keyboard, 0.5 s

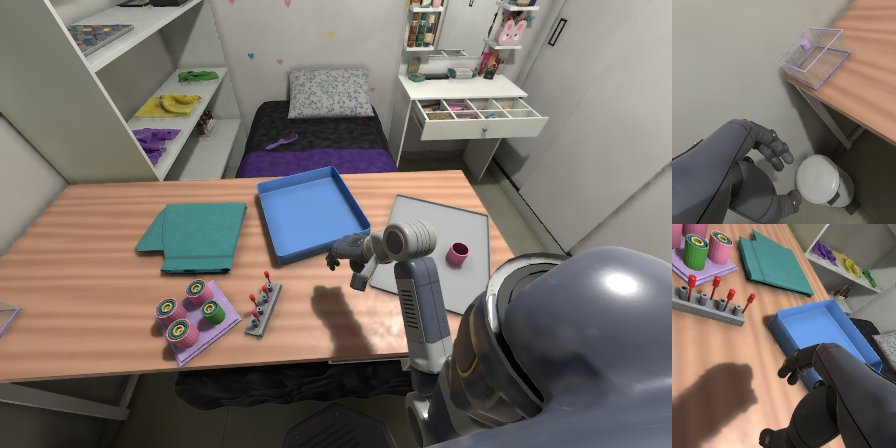R 27 558 332, -1 100 -1, -76 0 64, 61, tips 15 9 125, 24 85 126, 6 84 125, -10 40 66, -21 39 60. L -580 498 -18, 0 100 0, 98 0 -19, 29, tips 14 -25 124, 24 -69 125, 6 -69 125, -10 -40 66, -21 -39 60. Base. Head -26 49. Camera 664, 0 75 66, 100 0 0

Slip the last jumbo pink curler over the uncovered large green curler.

R> d112 w37 e13 L> x1
